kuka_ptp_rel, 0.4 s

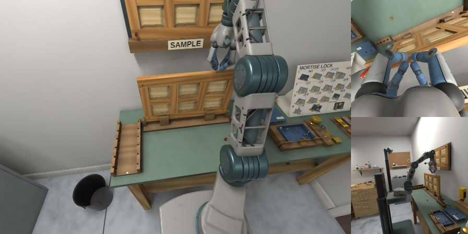R joints 33 -28 17 51 0 110 -27, 570 -116 317, 3 0 -100, 92 39 3, 15, tips 0 -18 156, 18 0 155, 0 16 155, -16 0 155. Torso joints 556. Base. Head -9 49. Camera 17 151 655, 65 -10 -75, -15 -99 0

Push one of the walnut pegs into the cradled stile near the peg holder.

PTP_REL {A1 6.04, A2 2.91, A3 -4.00, A4 8.30, A5 0.96, A6 -2.75, A7 6.20}
GRIP(17.4)
SET_thumb({thumb_x 0.0, thumb_y -3.4, thumb_z 1.9})
SET_index({index_x 5.1, index_y 0.0, index_z 2.8})
SET_middle({middle_x 0.0, middle_y 4.4, middle_z 2.7})
SET_ring({ring_x -5.0, ring_y 0.0, ring_z 3.1})
